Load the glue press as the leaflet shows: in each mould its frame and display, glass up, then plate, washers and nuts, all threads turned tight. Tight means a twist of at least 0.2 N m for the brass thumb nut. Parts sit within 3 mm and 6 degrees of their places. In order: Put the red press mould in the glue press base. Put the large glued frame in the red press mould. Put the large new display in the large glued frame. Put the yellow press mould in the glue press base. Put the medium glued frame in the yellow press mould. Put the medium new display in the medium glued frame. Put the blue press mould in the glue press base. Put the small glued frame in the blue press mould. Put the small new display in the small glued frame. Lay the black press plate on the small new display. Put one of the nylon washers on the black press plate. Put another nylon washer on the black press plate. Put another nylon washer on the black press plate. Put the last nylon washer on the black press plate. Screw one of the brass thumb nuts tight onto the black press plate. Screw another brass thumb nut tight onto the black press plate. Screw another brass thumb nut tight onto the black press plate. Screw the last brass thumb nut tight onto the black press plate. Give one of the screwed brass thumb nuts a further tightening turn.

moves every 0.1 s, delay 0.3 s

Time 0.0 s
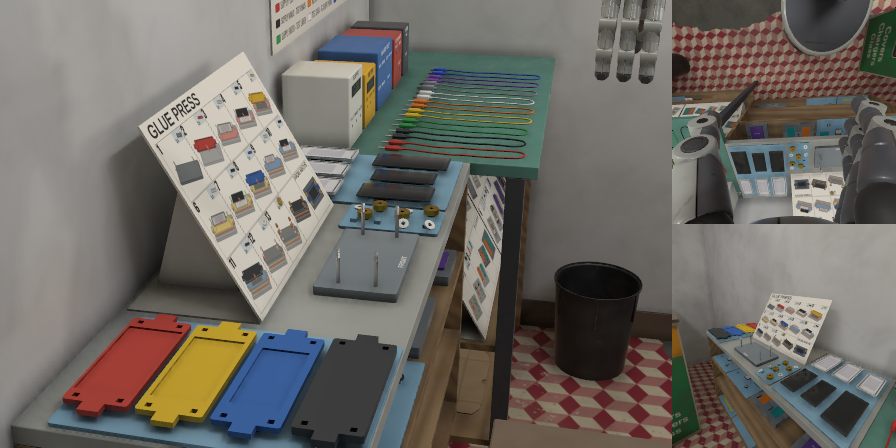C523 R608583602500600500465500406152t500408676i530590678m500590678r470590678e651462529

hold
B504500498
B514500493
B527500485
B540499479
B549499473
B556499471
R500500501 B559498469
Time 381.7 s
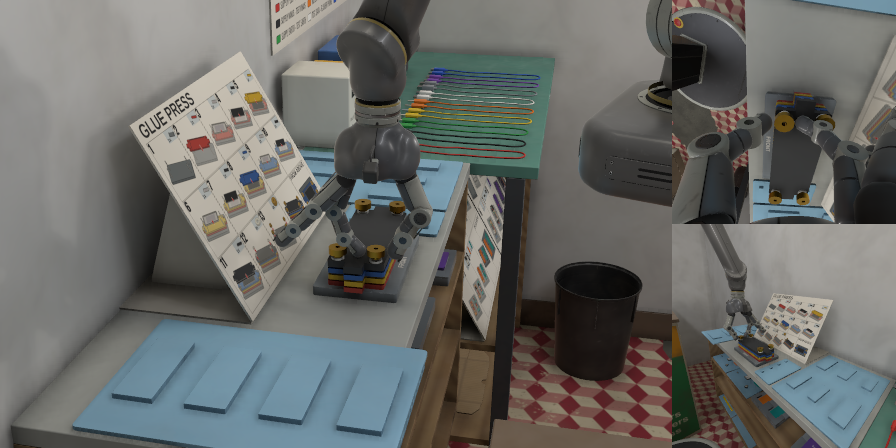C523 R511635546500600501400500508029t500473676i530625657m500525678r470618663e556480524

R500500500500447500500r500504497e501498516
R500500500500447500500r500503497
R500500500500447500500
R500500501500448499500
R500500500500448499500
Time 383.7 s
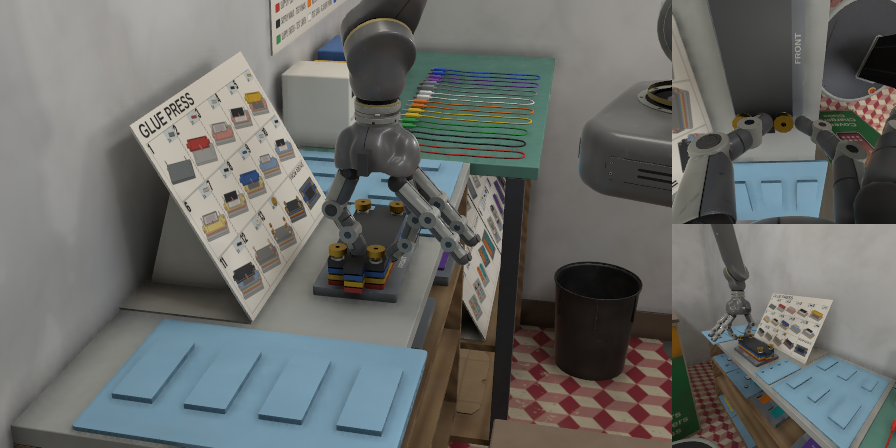C523 R511635546500600500594500467025t500474676i530625657m500523678r470625657e558479556

R500500500500526500500t500514494i500495504m500477489r500493506
R500501500500539500500t500520492i500493506m500470485r500493506e498498484
R500500500500549500500i500492506r500492506
R500499500500552500500t500520492i500492506m500470486r500492506
R500499501500553500500i500492506r500492506
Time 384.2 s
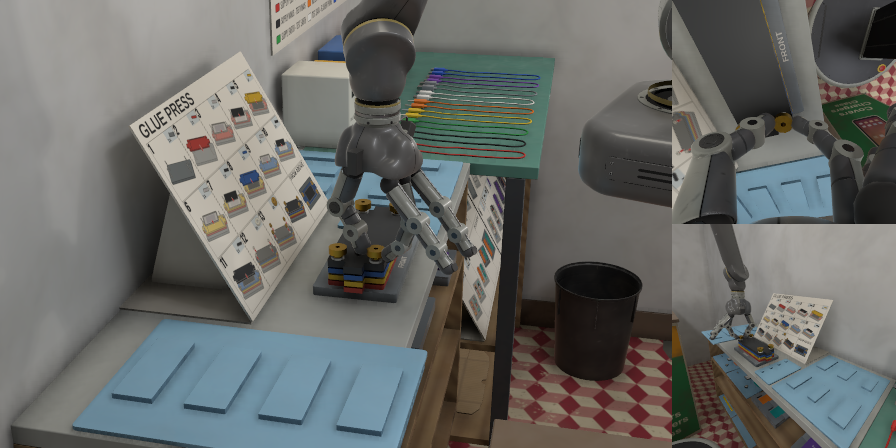C523 R512635546500600500580500439018t500477675i530621660m500519678r470621660e557479553

R500500501501553500500i500492505r500492505
R500500500501553500500i500492505m500469485r500492505
R500499500500553500500i500492505r500492505e500500479
R501499501500552500500i500492505r500492505
R501500501500552500500i500492504r500492504
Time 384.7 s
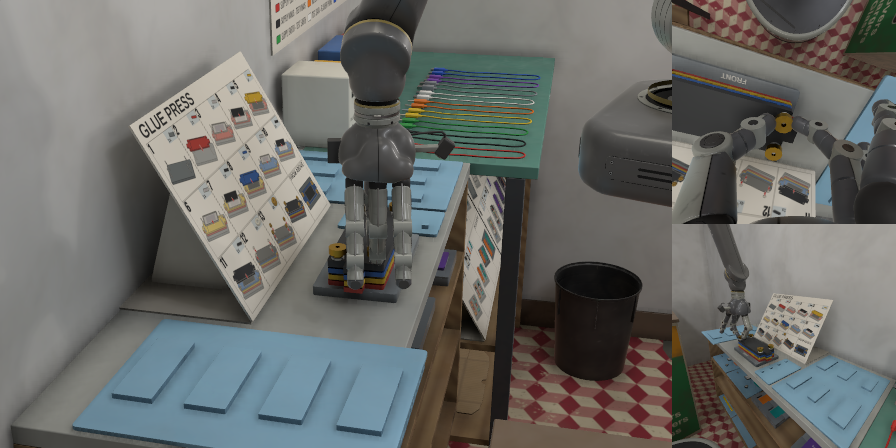C523 R511635546500600500489500401018t500478675i530609669m500519678r470609669e556478544

R501500500500553500500
R501499500501553500500
R501500500501552500500i500496501r500496501
R501500500500552500500e499504477
R501499501500553500500
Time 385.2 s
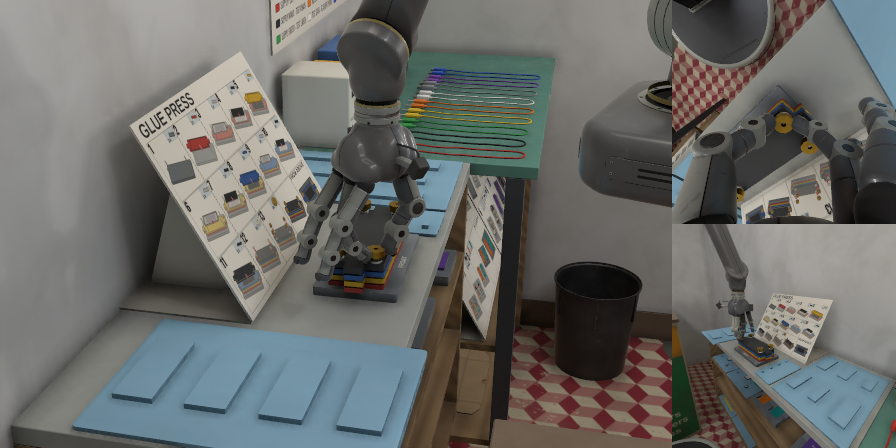C523 R511635546500600500409500459018t500478675i530598675m500519678r470598675e556479533

R501500500500553500500
R501500500500552500500
R501499500500552499500
R501500500500553499500e499510472
R501500500500553500500
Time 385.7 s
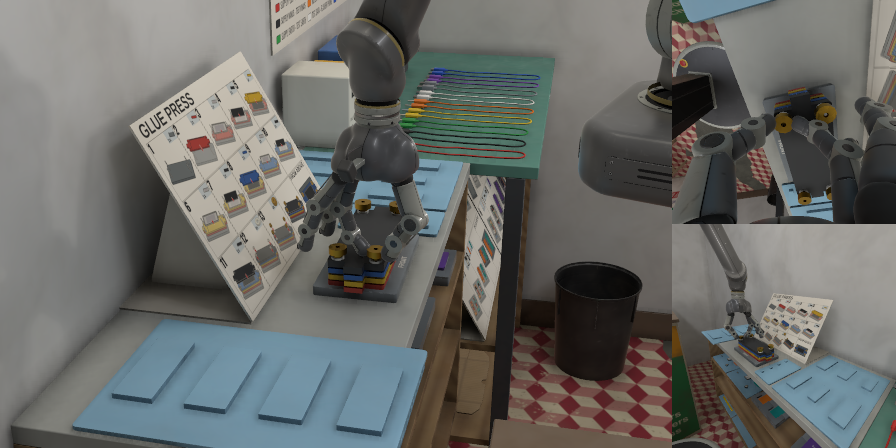C523 R511635546500600500419500558018t500478675i530594676m500519678r470594676e555481521

R501499500500553500500
R501500499500552500500
R501500499500552500500e500516470
R501499499500553500500
R501500499501553500500
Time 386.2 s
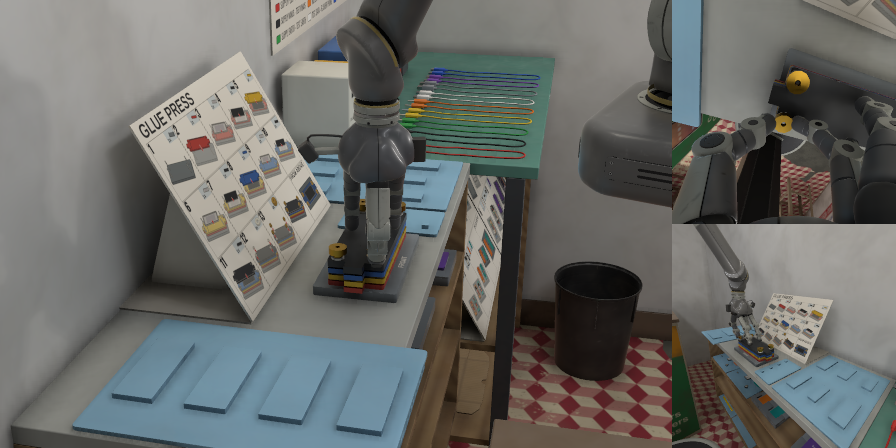C523 R511635546500600500509500600018t500478675i530594676m500519678r470594676e555487507

R501500499500553500500
R501499499500553500500
R500500500500552500500
R501500499500552500500
R500500499500553500500
